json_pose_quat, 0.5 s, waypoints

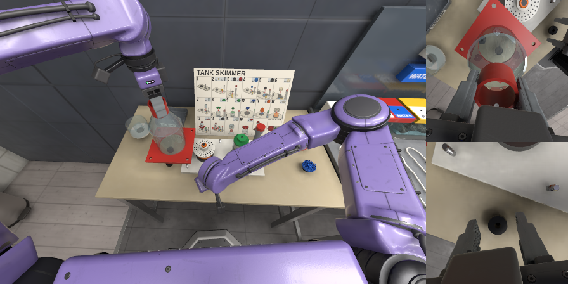R 345 7 818, 27 13 -95, 42 -91 0, 50. L 479 138 1082, 0 -1 -100, -91 -42 0, 50. Base. Head -3 54. Camera 124 -3 1386, 59 -3 -81, -5 -100 0
{"right": {"position": [0.345, 0.007, 0.818], "rotation": [0.034, -0.965, -0.211, -0.148], "gripper": 0.050}, "left": {"position": [0.479, 0.138, 1.082], "rotation": [0.002, 0.842, -0.540, 0.002], "gripper": 0.050}, "base": [0.000, 0.000, 0.000], "head": [-0.051, 0.943]}

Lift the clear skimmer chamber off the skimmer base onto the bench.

{"right": {"position": [0.450, 0.013, 0.890], "rotation": [0.008, -0.976, -0.214, -0.036]}, "left": {"position": [0.468, 0.276, 1.031], "rotation": [0.003, 0.842, -0.540, 0.000], "gripper": 0.040}}
